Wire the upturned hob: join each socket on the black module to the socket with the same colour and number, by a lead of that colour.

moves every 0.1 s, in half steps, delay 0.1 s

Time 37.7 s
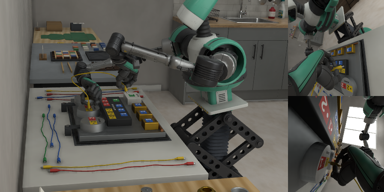C517 R450650699480555419596493472001t519535607i519557607m506545564r490543557l478542551e491615802 L488615650475594523434500425001t518465606i519444608m507456564r490457557l478458551e560586615

hold
Rt501504498i501495497
Rt501505498m500500499r500500499
Rt501506497i501494496
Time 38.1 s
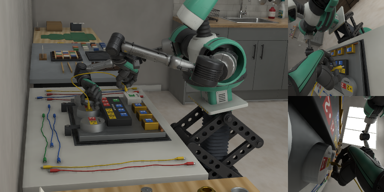C517 R450651699480555419596493472001t518535607i519557607m506545564r490543557l478542551e491615802 L488615650475594523434500425001t518465606i519444608m507456564r490457557l478458551e560586615

Rt501507497i501493496
Rt501508497i501492496
Ri501492495
Ri502492495l500500499
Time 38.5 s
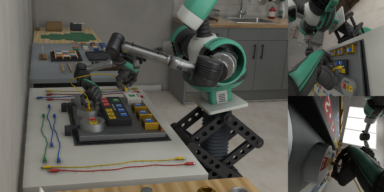C517 R450651699480555419596493472000t518536607i519557607m506545563r490543556l478542551e491615802 L488615650475594523434500425001t518465606i519444608m507456564r490457557l478458551e560586615

hold
hold
hold
R501506503502500496500
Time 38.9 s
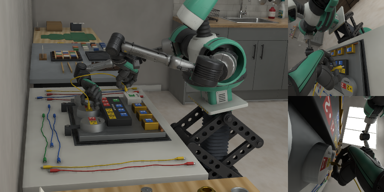C517 R450651699480555419596493472000t518536607i519557607m506545563r490543556l478542551e491615802 L488615650475594523434500425001t518465606i519444608m507456564r490457557l478458551e560586615

R502512505502500492500t502515492i502485490m500500501r500500501l501500501
R502518505503500490500t504523485i504478483e505514491
R500520504504500488500t505526481i505476479e505518487
R501522503504500488500t506527481m500500499r500500499
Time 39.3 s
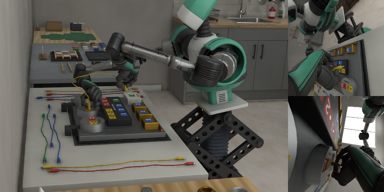C517 R450653700483557419595488472000t517536606i519557608m506545564r490543557l478541551e492617800 L488615650474594523434500425001t518465606i519444608m507456564r490457557l478458551e560586615

R502522501504500488500
R502520501t507526482
Rt506526480i506475480l500500499
hold
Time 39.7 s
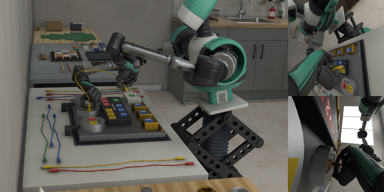C517 R450654700486558420594483471000t515537606i518558608m506545563r490543556l478541551e491618799 L489615650474594523434500425001t518465606i519444608m507456564r490457557l478458551e560586615

hold
hold
hold
hold
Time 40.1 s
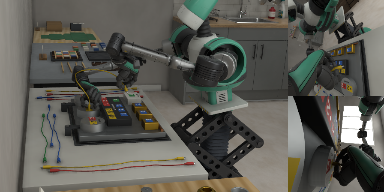C517 R450654700486559420594483471000t514538605i518558608m506545563r490543556l478541551e491618799 L489615650474594523434500425001t518465606i519444608m507456564r490457557l478458551e560586615

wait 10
R504520502
R504522502
R502510501
R500498500t506520487i505479486
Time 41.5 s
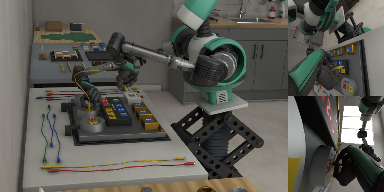C517 R450654700486559420594483471000t514538605i518558609m506545563r490543556l478541551e491618799 L489615650474594523434500425001t518465606i519444608m507456564r490457557l478458551e560586615

R500496500500500500500t502507496i502492496 Lt499496499l501500501
Rt500499500i500501500
Rt499498500
Ri499502500
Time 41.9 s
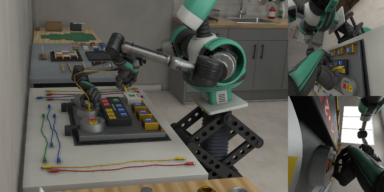C517 R450653700486559420594483471000t515537606i519559609m506545563r490543556l478541551e491618799 L488615650475594523434500425001t518466607i519444608m507456564r490457557l479458552e560586615

Rt499498500i499503500
Rt500494500i499506500m500500502r500499502l500499501
Rt502493500i499507499m500499506r500497503l501497503
Ri500504499r500498506l500499504
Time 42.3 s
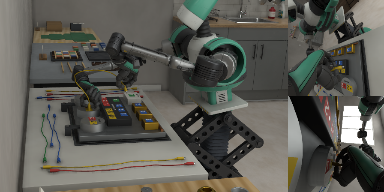C517 R450653700486559420594483471006t514532606i518563609m506545564r490542557l478541551e491618799 L488615650475594523434500425001t518466607i519444608m507456564r490457557l479458552e560586615

Rt503497500m500500506r500499504l500499503
R502498501m500500506r500500503l500501504
R503492508r500500502l501500504
R507484517r500500502l501500504
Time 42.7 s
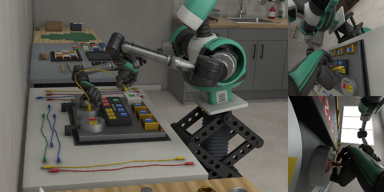C517 R450653700486559420594483471011t517528606i518566608m506544572r490540562l478540556e492618800 L488615650475594523434500425001t518466607i519444608m507456564r490457557l479458552e560586615

R511468532m500500501r500500502l501499503
R515452541502502501500m500500501r500500502
R514436543506508501500r500500502e506466564
R513426536514516498500r500500502
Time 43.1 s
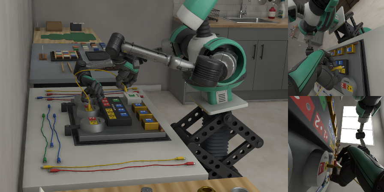C517 R452645707484560421594484469011t517528606i518566608m506544574r490540564l479539559e493614811 L488615650475594523434500425001t518466607i519444608m507456564r490457557l479458552e560586615

R510414525520522497500
R508406520524528497500
R508400529527532496500e504426540
R510402546529536492500e511420544 L501498503
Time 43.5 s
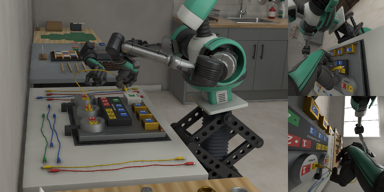C517 R453627713472571436586489451011t517528606i518566608m506544574r490540566l479539560e493601820 L488615650475594523434500425001t518466607i519444608m507456564r490457557l479458552e560586615

R514410570530540489500 L499488511
R516420587532542485500 L496482525501500503500
R518438601531544482500 L488488554508498511500
R519450608530544481500 L482502580518496518500
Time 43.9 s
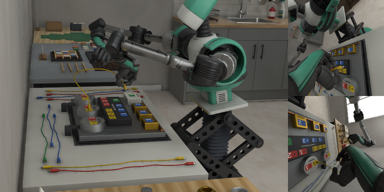C517 R455610730463586464567498426011t517528606i518566608m506544574r490540566l479539560e499587832 L487613654473593523434500425001t518466607i519444608m507456564r490457557l479458552e560586616

R519464613527544478500e546468555 L476528591527494527500t501495498e515520492
R520472616526546475500 L471554588533492532500i501506497l500500499e526530489
R519480617525546472500 L470578572536492536500t501494497i501506496m500499499r500500499
R518486619523546472500 L472592555534492535500t501493497i502507496
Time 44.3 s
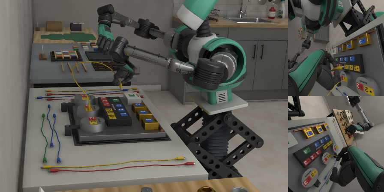C517 R459603756470595494539507408011t517528606i518566608m506544574r490540566l479539560e509582843 L481620673454580538437502422001t518465607i519444608m507456564r490457557l478458552e563592614

R517494621520548470500 L475590537526492529500t501492496i502508495
R516498623518548469500 L479578523518494522500t501491496
R518502624516548468500 L487558513511498514500i501509494
R518506619514546469500 L492538507e497510501
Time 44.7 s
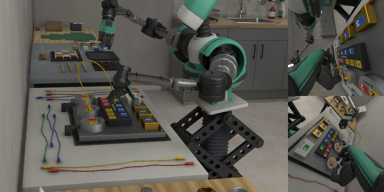C517 R464601782493599515507515401011t517528606i518566608m506544574r490540566l479539560e519584851 L475637681439563548441503420001t518465607i520444608m507455563r490457556l478458551e566601614

R515512607508532475500 L496518504t500494497i500507496
R514516588505518485500 Lt500496498i500505497
R509518558
R505518534501502498500 Lm500501501
